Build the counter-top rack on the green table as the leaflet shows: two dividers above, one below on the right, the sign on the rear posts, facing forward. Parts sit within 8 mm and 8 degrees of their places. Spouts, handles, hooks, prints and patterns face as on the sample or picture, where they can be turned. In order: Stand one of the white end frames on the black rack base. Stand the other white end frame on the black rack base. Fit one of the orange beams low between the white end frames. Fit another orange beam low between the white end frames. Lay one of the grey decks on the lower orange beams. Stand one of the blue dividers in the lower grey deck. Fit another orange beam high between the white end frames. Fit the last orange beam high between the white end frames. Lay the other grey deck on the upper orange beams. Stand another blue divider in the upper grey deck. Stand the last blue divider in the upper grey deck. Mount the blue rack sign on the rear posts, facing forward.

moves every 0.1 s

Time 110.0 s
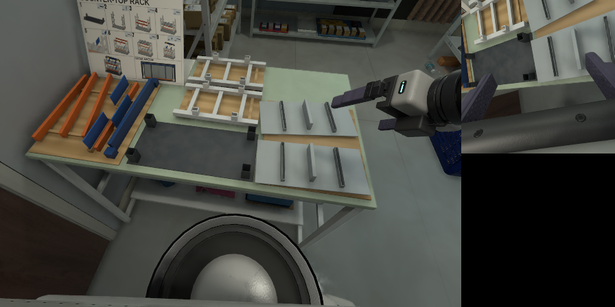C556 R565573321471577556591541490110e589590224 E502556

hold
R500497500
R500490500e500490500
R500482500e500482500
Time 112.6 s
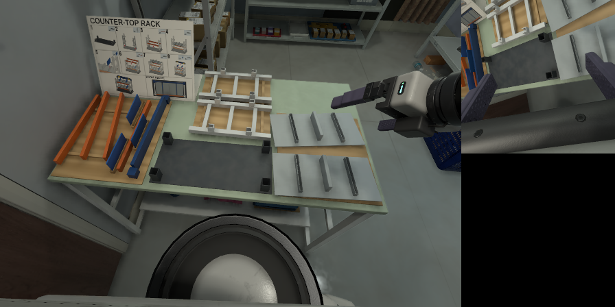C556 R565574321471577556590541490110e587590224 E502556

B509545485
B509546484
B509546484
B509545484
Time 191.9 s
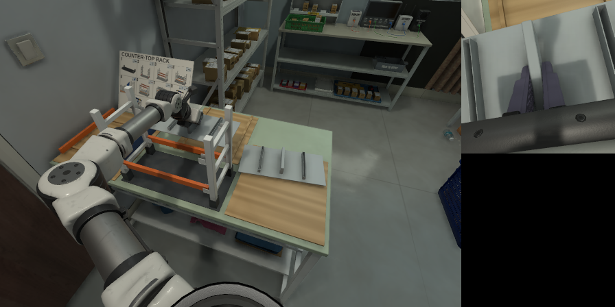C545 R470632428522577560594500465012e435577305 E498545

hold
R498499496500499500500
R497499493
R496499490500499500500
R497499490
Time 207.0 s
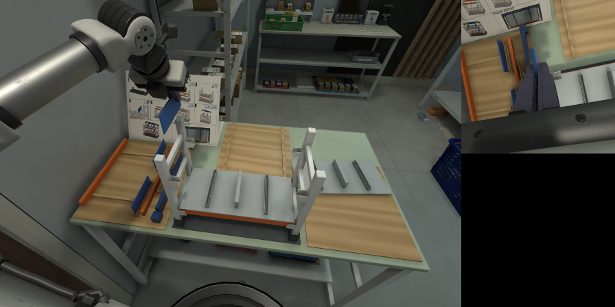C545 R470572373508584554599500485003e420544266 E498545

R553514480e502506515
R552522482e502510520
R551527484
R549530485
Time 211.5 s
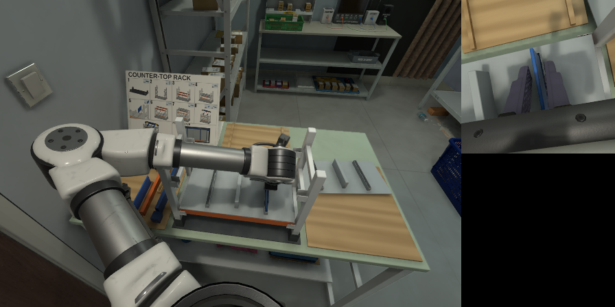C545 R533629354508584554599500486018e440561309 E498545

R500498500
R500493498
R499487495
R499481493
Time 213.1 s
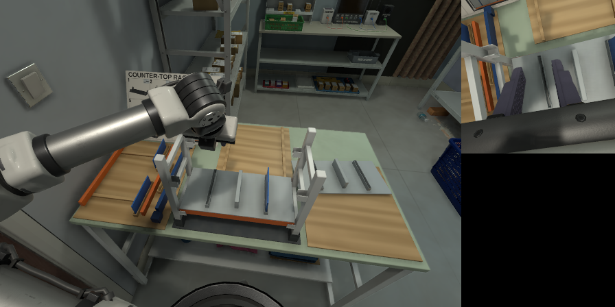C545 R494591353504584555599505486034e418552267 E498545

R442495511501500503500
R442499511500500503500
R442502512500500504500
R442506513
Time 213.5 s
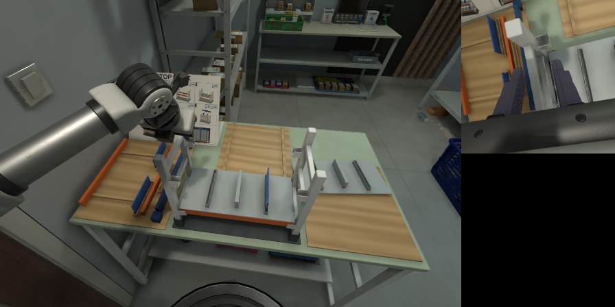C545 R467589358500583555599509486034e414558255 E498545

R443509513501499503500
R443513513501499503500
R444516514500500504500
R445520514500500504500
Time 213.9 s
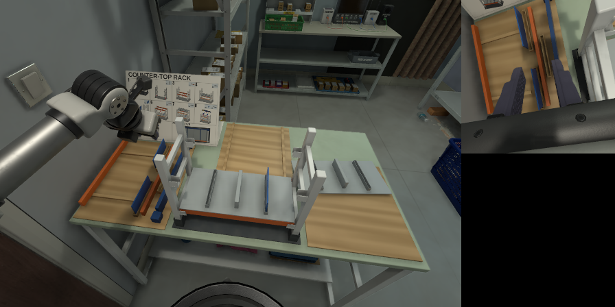C545 R447593363497583556598513487034e413564249 E498545

R447522515
R449525515501499503500
R451527515501499503500
R452530516501500504500
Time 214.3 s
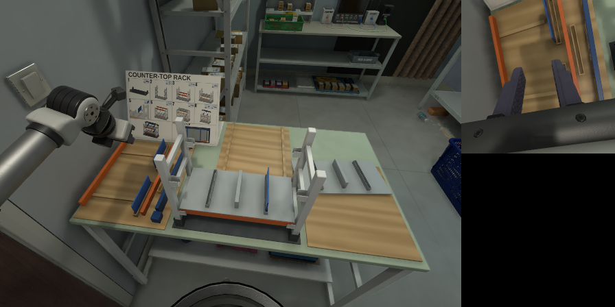C545 R423604370493583556598517487034e412571249 E498545

R453532516500500503500
R455535516500500503500
R458537516
R460539517501499503500
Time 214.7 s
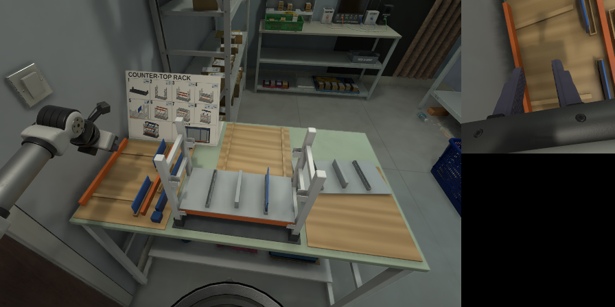C545 R407617376490583556597521486034e412579253 E498545

R462541518
R465543518501500502500
R469543518501500502500
R475540516
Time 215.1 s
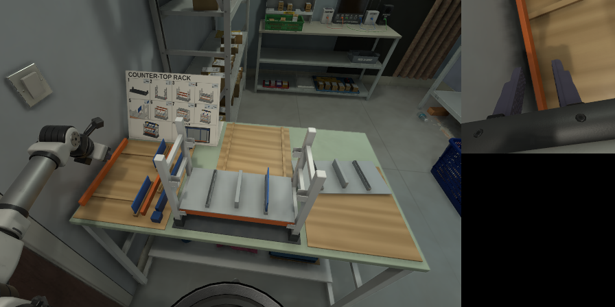C545 R392634383488582556596523487034e414588261 E498545

R482533513
R490523509
R496514506
R499505503
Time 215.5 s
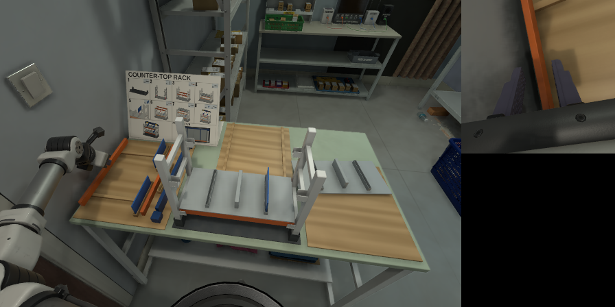C545 R385647387487582556596524487034e416593267 E498545

hold
hold
R500500500
hold
R499505502
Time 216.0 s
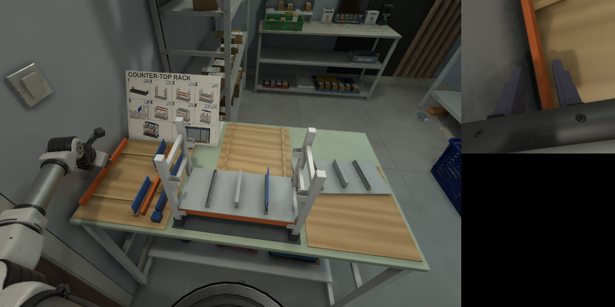C545 R385647388487581557596524487034e416593267 E498545

R497512504
R496520506
R495524508
R495522508500500501500
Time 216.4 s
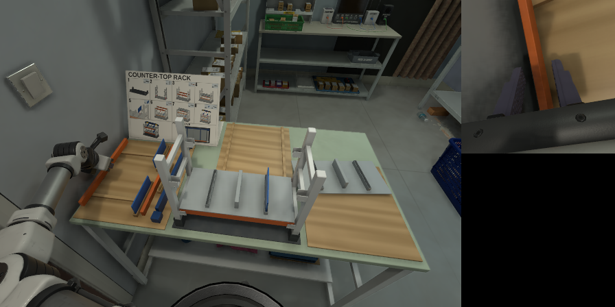C545 R383655390487582556596524487034e418596271 E498545

R496517506
R497511504
R498508502
R499504502
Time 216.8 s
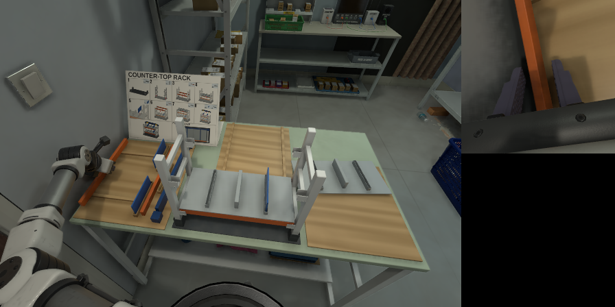C545 R382660392486582556596525487034e419599274 E498545

hold
hold
R500500500500500499466
hold
hold
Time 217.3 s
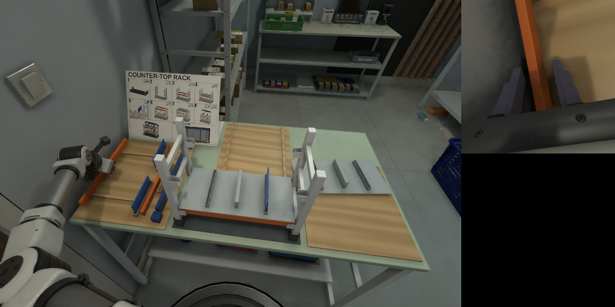C545 R382660392486582556596525488034e420599274 E498545

hold
hold
hold
hold
hold
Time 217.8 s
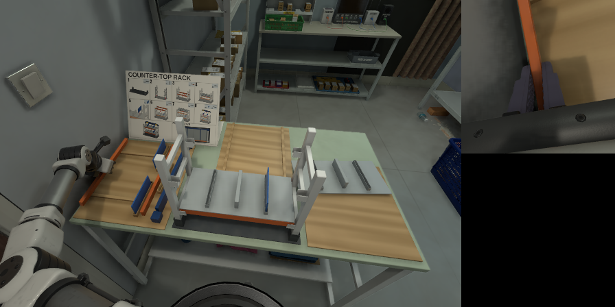C545 R382660392486582556596525488012e420599274 E498545

R503494500
R507486499500501500500
R517473499499504500500
R527462499499507499500
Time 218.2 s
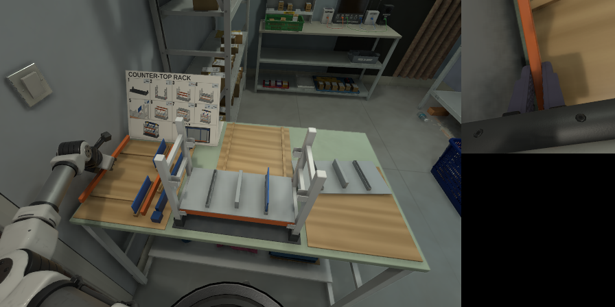C545 R385655391487582556596525486012e418596272 E498545

R537456500499511498500
R543457501498515498500
R547459501497518498500
R548459501498519498500
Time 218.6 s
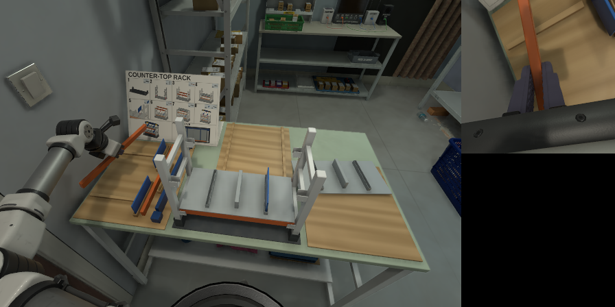C545 R404636392502584555591521464012e416588270 E498545

R550461501498520498500
R551462501497520497500
R553464501497521497500
R554465501497521497500
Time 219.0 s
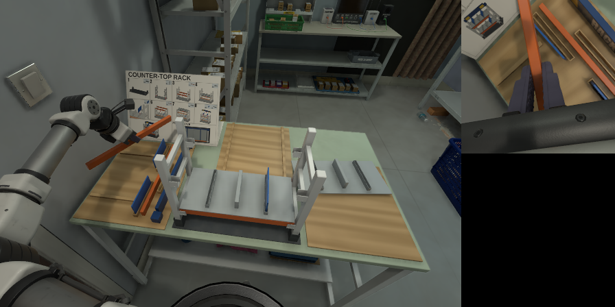C545 R422623392517585550580517443012e416582272 E498545

R554466500497521498500
R554467499497521498500
R554469498498520498500
R555470497498520497500
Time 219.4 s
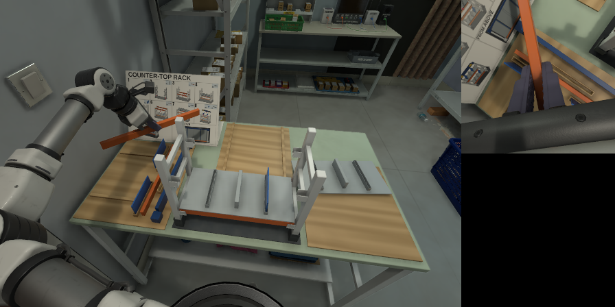C545 R446608391534586538558512420012e419576279 E498545

R555472496497520497500
R556473495497521498500
R557476493497521498500
R558478491497520498500
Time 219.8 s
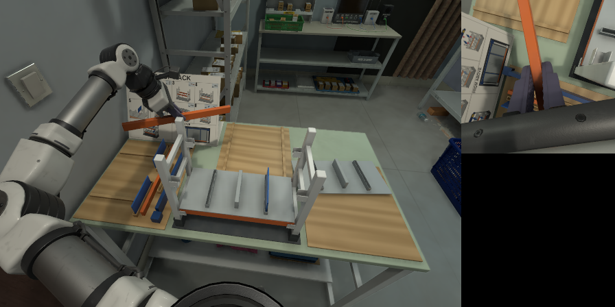C545 R469598389546586522532507406012e423572289 E498545

R558481489497520497500
R558484488497520497500
R558488486497519498500
R558493483497518498500
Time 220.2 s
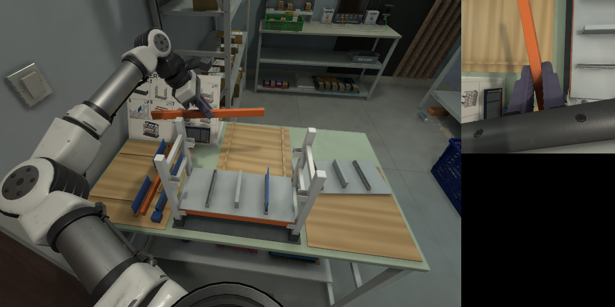C545 R489592384552585507509503400012e430569299 E498545

R557500479498517498500
R553508477498515498500
R543517478498511498500
R531523480499507499500
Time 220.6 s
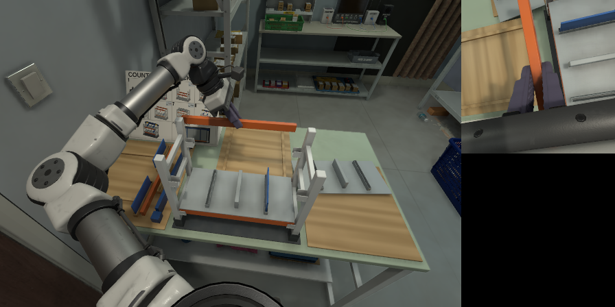C545 R512596374554584493487500401012e435572305 E498545

R516521485
R507515491
R501507496
hold
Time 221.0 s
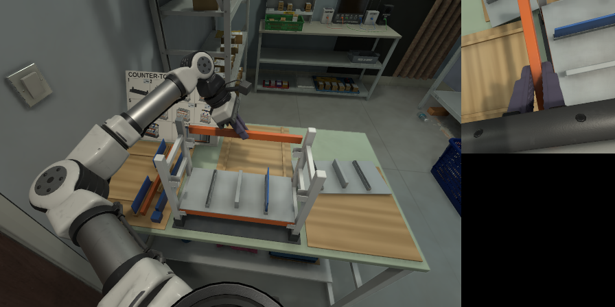C545 R515602371554584493486500401012e434576304 E498545

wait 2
R499500499
R499500498499500499500
R499501496
R499500495
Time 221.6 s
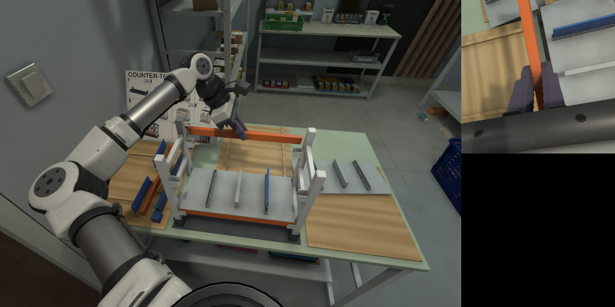C545 R515602370555583492486500401012e433577303 E498545

R499500494
R499499494
R499499494
R499499494
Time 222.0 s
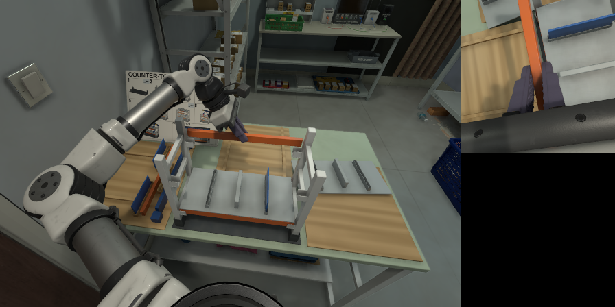C545 R515602368554583492486500401012e432577302 E498545

R499500494
R499500494
R499501495
R499503496
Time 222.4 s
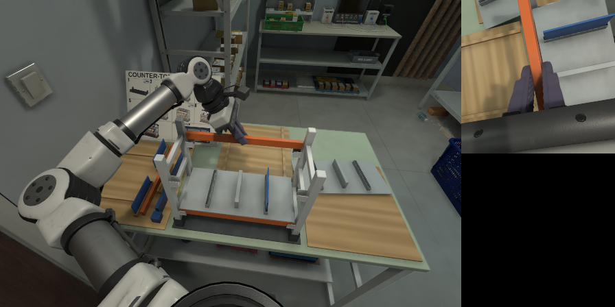C545 R514602366555583492486500401012e431578300 E498545

R499505498
R500505499
R500505499
R500506499
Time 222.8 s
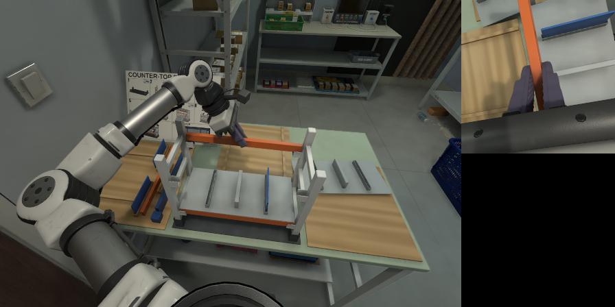C545 R514604365553584492486500401012e430578300 E498545

R500507500
R501505500
R501505500
R500505500
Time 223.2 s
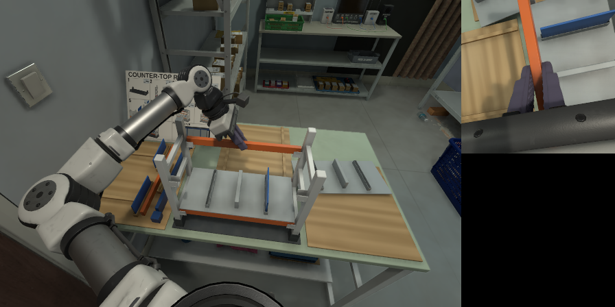C545 R514606365555583492486500401012e430580299 E498545

R500505501
R500504500
R500503500
hold
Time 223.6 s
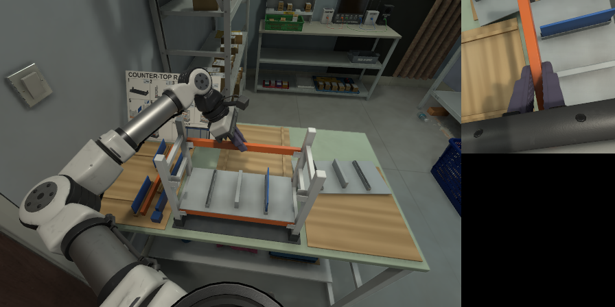C545 R514608365554584492486500401012e430581299 E498545

hold
R500500500
hold
hold
hold
R500499500
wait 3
R500500500500500500512
hold
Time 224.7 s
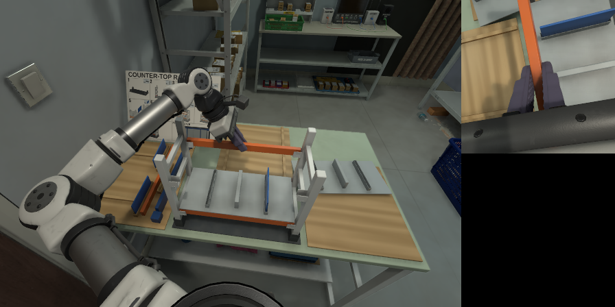C545 R514608365555583492486500401012e430581299 E498545

hold
hold
R500499500
R498495500
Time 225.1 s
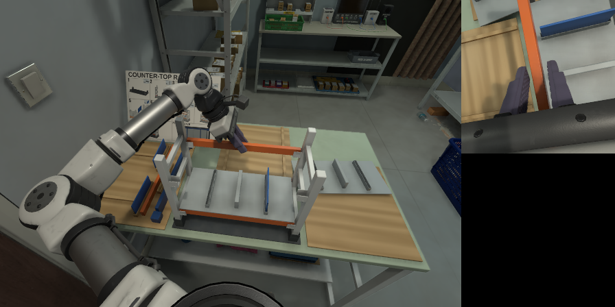C545 R514608365554583492486500401024e430581299 E498545

R496489501
R494483501
R492477502500500500510
R486469506499498501500
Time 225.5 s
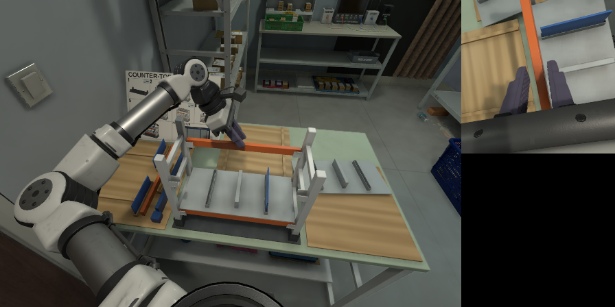C545 R512603365555583492486500401024e430578299 E498545

R479464511499495502500
R470466519498491503500
R462473526497487504500
R458483529496483505500
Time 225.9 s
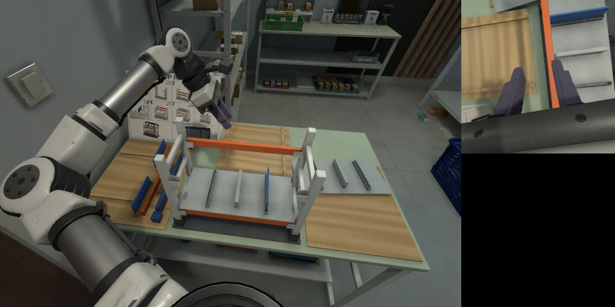C545 R500588372552585496497496400034e430568299 E498545

R458493528495482506500
R460501524495481507500
R462505521496481507500
R464510518496481507500
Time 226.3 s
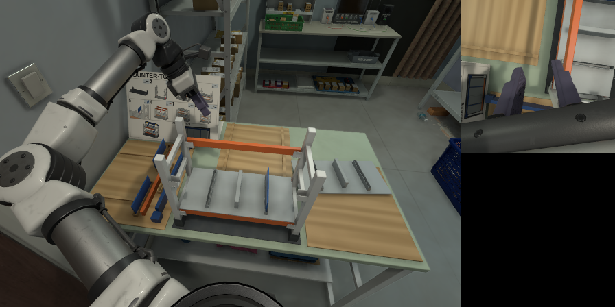C545 R486587382546589501520491403034e431562299 E498545

R465513515495481507500
R467516513495481507500
R468518511496482506500
R469521508496482506500
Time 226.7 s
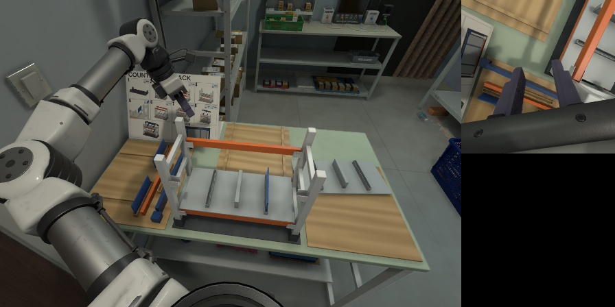C545 R472593388536593506546488412034e431560298 E498545

R469523506495481507500
R471524504495481507500
R472526502496482507500
R473528499496482506500
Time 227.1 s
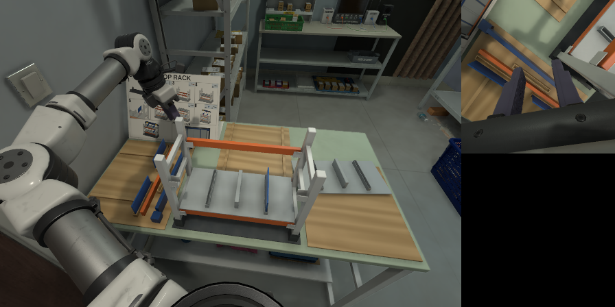C545 R460602390526596508568487428034e430561297 E498545

R473530498496481506500
R474533496495481507500
R475536494495482507500
R476538492495482507500
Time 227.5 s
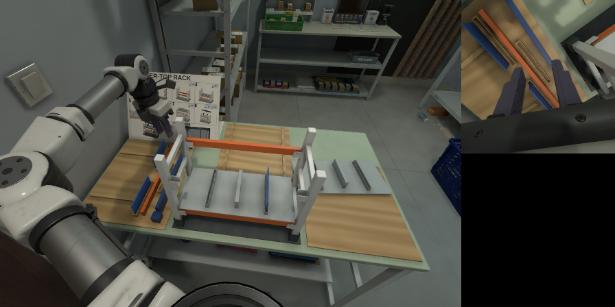C545 R448617388513599506587491452034e428563295 E498545

R477541490495481506500
R479545489495481506500
R481549488496483506500
R485547489497487505500
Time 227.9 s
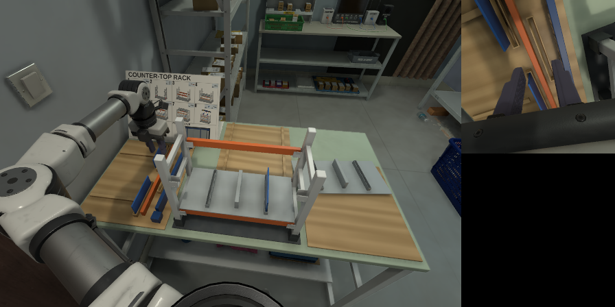C545 R440635384504600502597497476034e426568293 E498545

R489540490498490504500
R494528494498494502500
R498518498
R500508500
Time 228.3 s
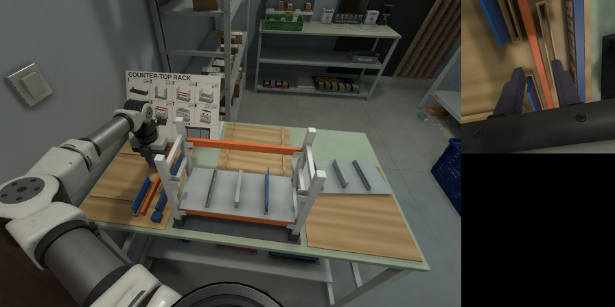C545 R437647382501600499599499486034e426574293 E498545

hold
hold
hold
R500501500
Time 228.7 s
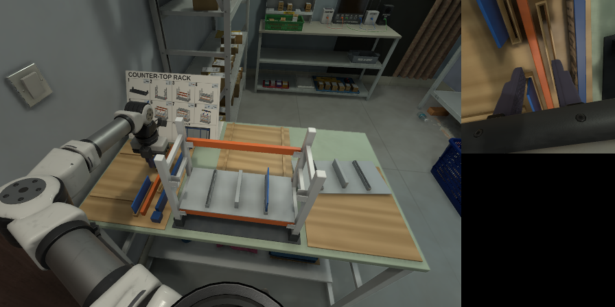C545 R437648382500600499599499485034e426574293 E498545

R499506500
R499512500501500501500
R499518500
R500521500
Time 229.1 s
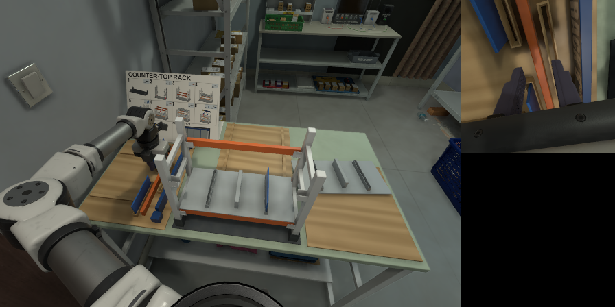C545 R436653381500600500599500485034e426576293 E498545

R500519500
R500514501
R500510500
R500507500
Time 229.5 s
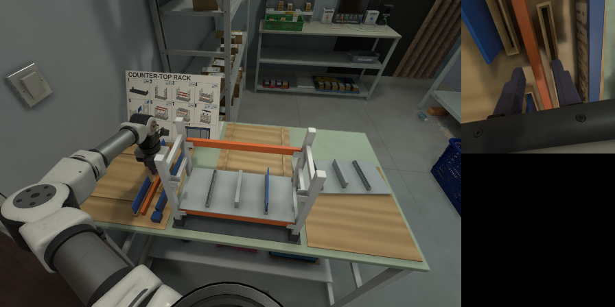C545 R436658382500600500599500485034e426579294 E498545

hold
hold
R500500500500500500466
hold
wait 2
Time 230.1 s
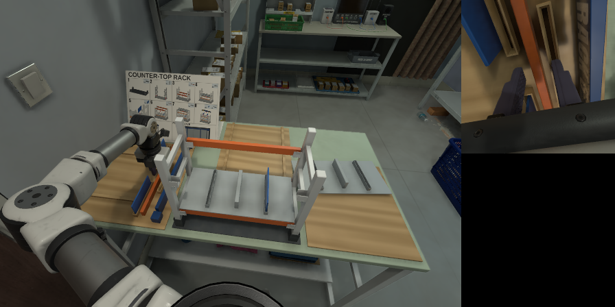C545 R436659382500600500599500485029e426580294 E498545

hold
hold
hold
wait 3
R500493500
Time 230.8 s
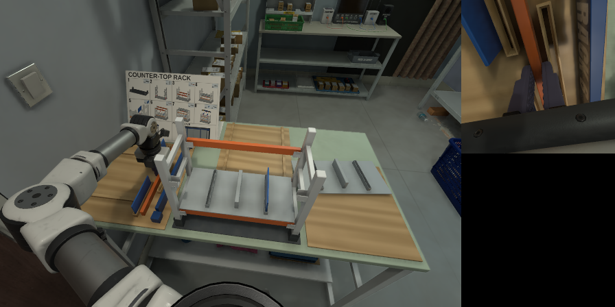C545 R436659382500600500599500485011e426580294 E498545

R500485500
R500473500
R500465499
R501455499
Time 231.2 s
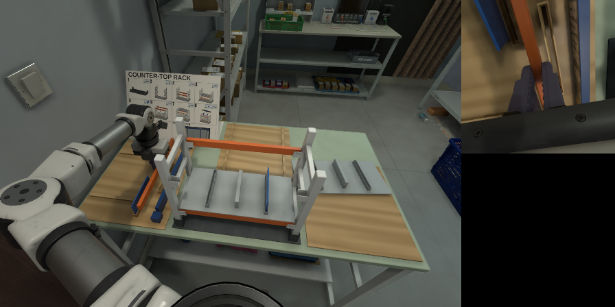C545 R436648381499600500599501485011e426575293 E498545

R502449498
R503443496500502499500
R505441493500503499500
R506441491500505499500
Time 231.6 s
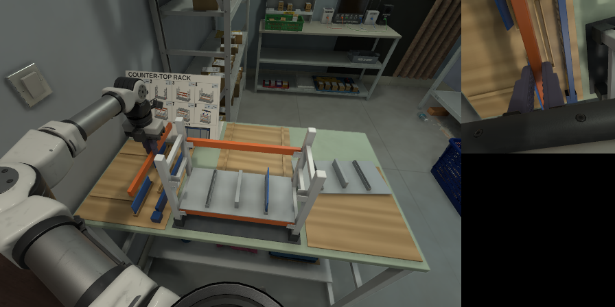C545 R438628380500600500599500483011e425563290 E498545

R507442489500506499500
R509443486500508499500
R511443483501509499500
R514445480501511499500
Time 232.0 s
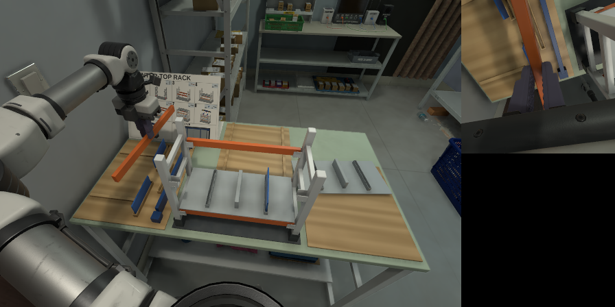C545 R441605375502600501596499473011e425552285 E498545

R516447477501513499500
R519451474501516499500
R521454471502518499500
R522460468502519499500
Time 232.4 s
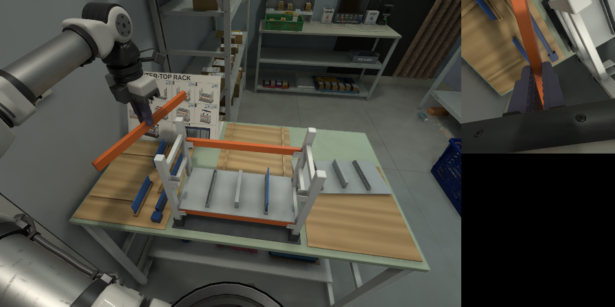C545 R449583363503600504587499450011e424543276 E498545

R524465468501520499500
R525473468501521499500
R526479469501521500500
R526486469501520500500
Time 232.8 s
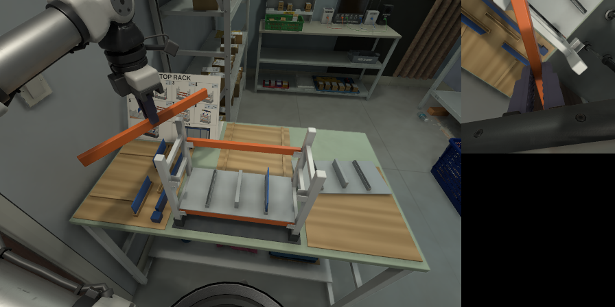C545 R459572350504600505569500427011e423539268 E498545

R527490469500520500500
R528495470500521500500
R529499472501521501500
R531504473500521501500
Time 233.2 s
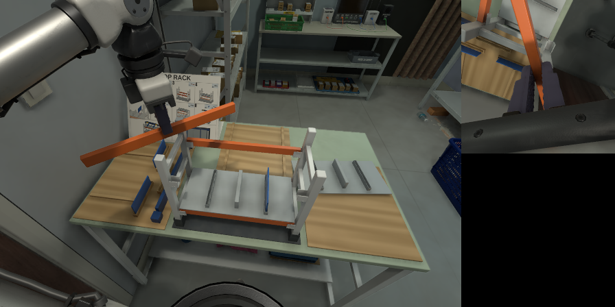C545 R471570338504600505545502411011e421540263 E498545

R532508474500520501500
R533512475499520501500
R534516476499521501500
R536521478499521502500
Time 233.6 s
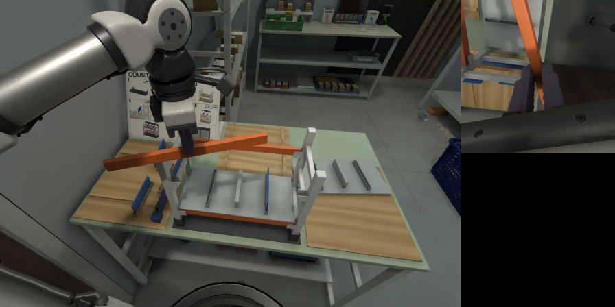C545 R482575329503600503521502402011e421543265 E498545

R539526480499520502500
R540532483499519502500
R540536486498518501500
R535537492499514501500
